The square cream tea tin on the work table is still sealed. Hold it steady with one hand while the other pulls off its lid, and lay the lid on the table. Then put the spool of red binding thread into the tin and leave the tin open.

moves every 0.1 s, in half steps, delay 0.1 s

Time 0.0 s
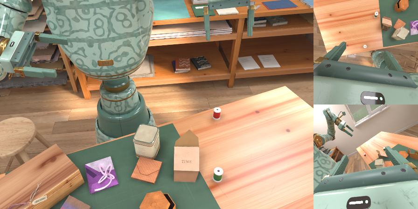C541 R435584397598518498495520402110e352622443 L549594427504593463400506504110e580578501

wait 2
Le499510496
Le496518488
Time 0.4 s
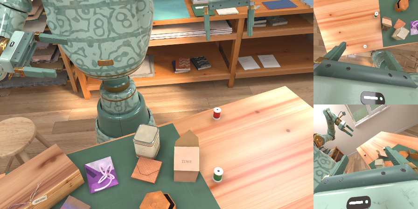C541 R435584397598518498495520402110e352622443 L549594427504593463400506504110e580578500

R502506502 L497504494
R508524501498502500500 L489518479496502501500
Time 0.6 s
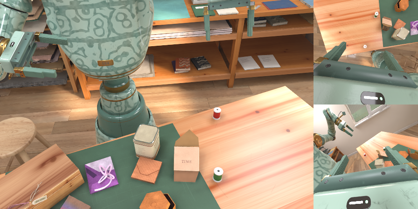C541 R435584396598518498495520402110e352622443 L549594427504593463400506504110e579580499

R516544502496504501500 L481534460492504503500
R524562501494506501500 L476548443488506504500e494524472
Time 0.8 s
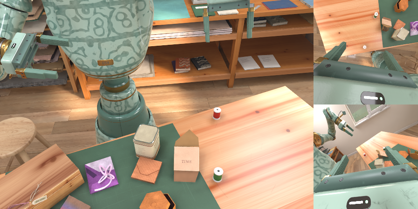C541 R436586397598518498494519402110e352622445 L548596425504593463400506504110e579581498

R528576500494508501500 L469558431486508504500
R530584500494508501500 L463564428484508504500
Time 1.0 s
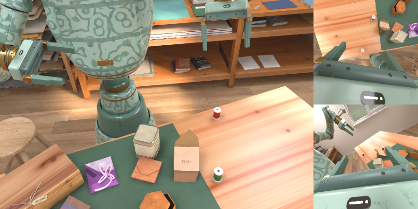C541 R439593397598518495492517402110e353625449 L546601419502591459400505506110e579583496

R533584502494508501500 L455564433484508504500
R533586502494508501500e526528549 L446564442482510504500e488538469
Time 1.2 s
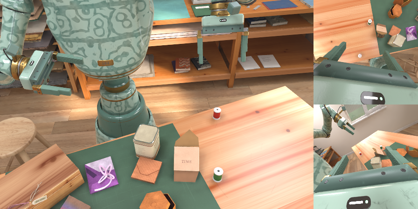C541 R442602396598518492489515402110e355628454 L542608411499589455400504509110e579585492

R531586502494508501500e530526549 L439564449482510504500e474570473
R531586502494510501500 L430564457480510505500e459594477
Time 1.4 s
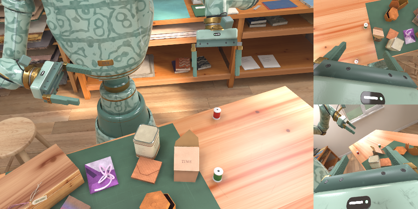C541 R446611397598518489486513402110e358631459 L536615405497587450401503512110e578587489

R533584502494510501500 L421562468480510505500e446600487
R533586502494508503500 L415560479481512507500e437598500
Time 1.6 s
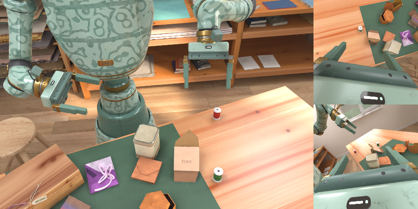C541 R449620397597518485483510402110e361634464 L529622400493583445401502515110e574597486

R531586502492508503500 L412556489483512506500e431590511
R531584502494508501500 L409552502482510504500
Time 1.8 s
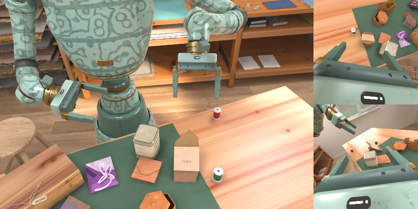C541 R453630397597518482480508402110e365636468 L520628398489579440402501519110e568607486

R531580502494508501500 L407546514482508504500
R529578502494508501500 L408540524484508504500e436556538
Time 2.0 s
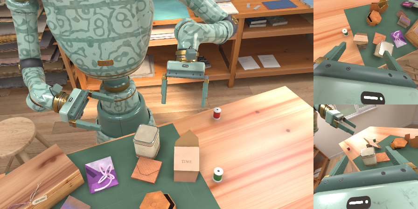C541 R456639397596518478477505403110e368637471 L510634398486575436403501523110e560616487

R524570501494508501500 L417532527486508504500e443544540
R520558501496506501500 L431524525488506504500e454530534
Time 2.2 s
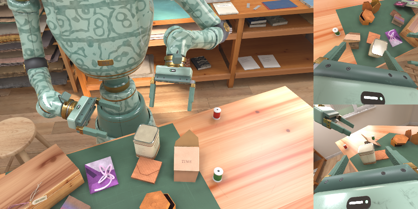C541 R460647397595517475475503403110e372638474 L500638400483571432403501525110e553622491

R516544500498504502500 L448518521492506503500e467518526
R510528501498504502500 L468512514496504502500
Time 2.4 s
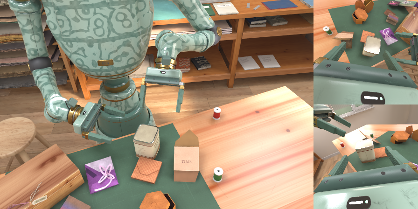C541 R462654397595517473472501404110e375638475 L493641403480568429404501527110e548625495

R506516501 L481508509
R502508502 L490504503498502500500
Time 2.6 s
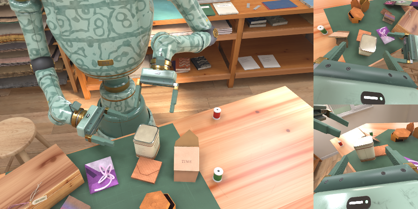C541 R463657397594517472471500404110e377638475 L489642405478566428404500529110e545627497

R502502500 L496502501
hold
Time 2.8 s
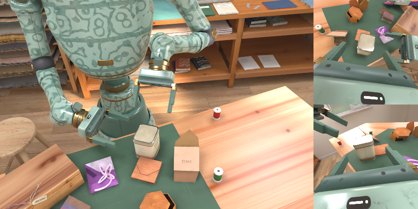C541 R464658397594517471471500404110e377638476 L488643405478566428404500529110e545627498

hold
hold
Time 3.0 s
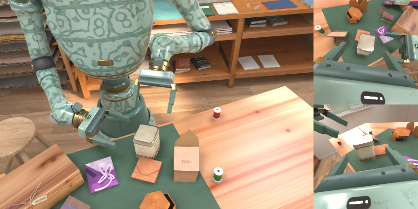C541 R464659397594517471471500404110e377638475 L488643405478566428405500530110e545627498

R512518500 L495514489500500500495
R528538500500502500497 L489528477500500502488
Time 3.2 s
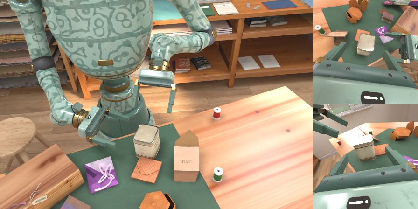C541 R464659397594517471471500404110e377638475 L488643405478565428405500530110e545627498

R548544496 L484538468
R561538488500502500495 L484540466500500500496
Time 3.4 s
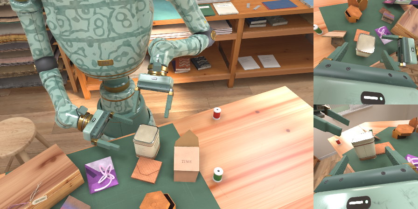C541 R468664397594517470470500405107e380639475 L486647402477566428405500530098e544628496

R566526483 L484540468
R564516484500500500500 L486534470e481512480
